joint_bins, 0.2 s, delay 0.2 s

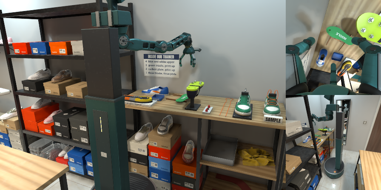R joints 28 74 37 16 -74 157, 676 -285 291, 0 0 -100, -100 7 0, 110, tips 0 -63 152, 55 32 153, -55 32 153. Torso joints 745. Base. Camera -1141 -853 559, 84 47 -27, 48 -87 -3

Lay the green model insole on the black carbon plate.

128 128 128 128 128 128 191 128 128 128 128 128 128 128 128 128 112 128 128 128
